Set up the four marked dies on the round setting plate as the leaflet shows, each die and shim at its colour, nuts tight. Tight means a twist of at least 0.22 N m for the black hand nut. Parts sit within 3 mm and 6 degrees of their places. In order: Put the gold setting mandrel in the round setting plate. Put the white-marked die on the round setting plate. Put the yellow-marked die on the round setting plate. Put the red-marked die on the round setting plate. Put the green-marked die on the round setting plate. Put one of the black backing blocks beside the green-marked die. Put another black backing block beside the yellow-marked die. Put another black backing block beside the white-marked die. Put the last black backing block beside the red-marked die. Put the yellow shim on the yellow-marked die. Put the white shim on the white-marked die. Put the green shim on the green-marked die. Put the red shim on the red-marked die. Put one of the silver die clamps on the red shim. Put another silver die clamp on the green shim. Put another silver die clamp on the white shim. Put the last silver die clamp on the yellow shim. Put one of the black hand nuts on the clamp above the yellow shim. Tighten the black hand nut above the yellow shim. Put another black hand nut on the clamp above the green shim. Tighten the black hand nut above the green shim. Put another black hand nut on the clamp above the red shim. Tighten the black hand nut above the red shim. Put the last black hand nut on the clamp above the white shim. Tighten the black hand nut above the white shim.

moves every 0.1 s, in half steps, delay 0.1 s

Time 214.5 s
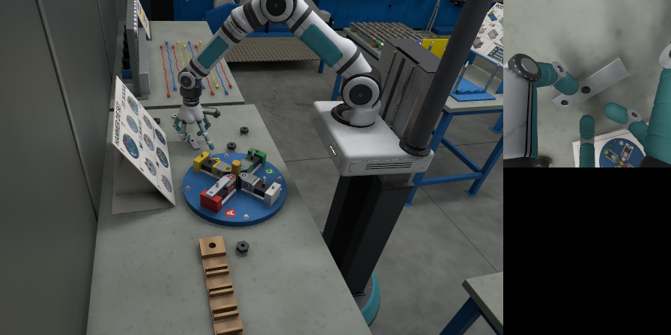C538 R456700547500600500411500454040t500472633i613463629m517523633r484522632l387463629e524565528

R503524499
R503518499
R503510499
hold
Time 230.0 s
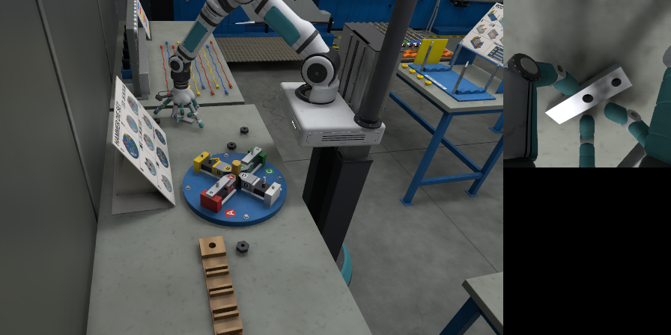C538 R441705589500600500539500592040t500472633i613463629m516523632r484522633l387464629e501563567

hold
R503498499
hold
Rt500502500m499499500r501498500
Rt500506500m497496500r503496500
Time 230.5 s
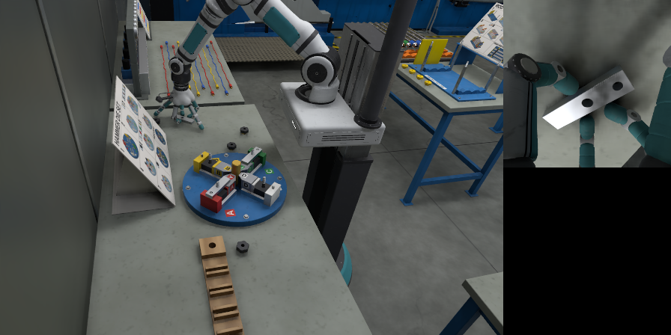C538 R441706589500600500539500592040t500472633i613463629m516523632r484522633l387464629e501564567

Rr503496500
Rt500505500m497496500r503496500
Rt500504500m497496500r503496500
Rt500499499m497496500r503496499
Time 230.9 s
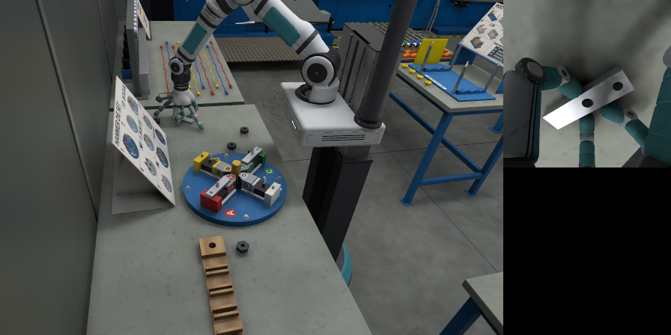C538 R441706589500600500539500592029t500478633i613463629m513518632r487518633l387464629e500564567

Rm499498500r500500499
Rt500507495i498501502m497495496r504494495l501500501
Rt500515491i494502505m495491492r507490492l504501504
Rt500519487i494502505m492487489r509487489l507502506
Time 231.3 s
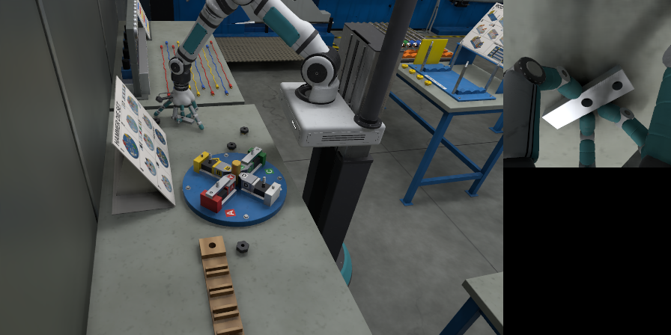C538 R441706589500600500539500592025t500479632i610464631m511517632r489517632l388464630e500564567

R501494498i494502505l507502506
R503478499i494502505m493486489r506485490l506502505
R507456492499494502500i494502505l506502505
R525444466499476502500i494502504m496485489r504484490l506502504
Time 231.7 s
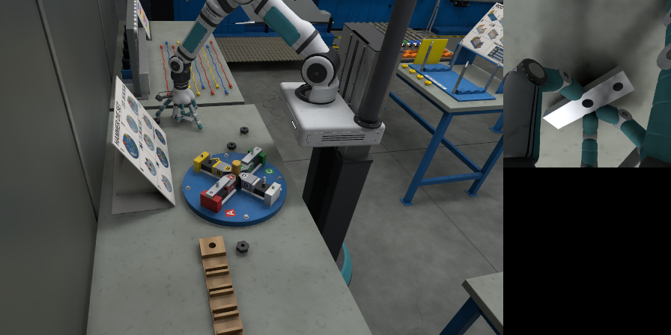C538 R441702589500600500537500593023t500479632i603467637m509517632r492517632l396466637e503561566

R545442438500456500500i494502504r503484489l504501503
R558450418500442500500i494502504l503501502
R565460406500434500500i494502504l503501502
R568466400500430500500m497484489r502483489l501500501
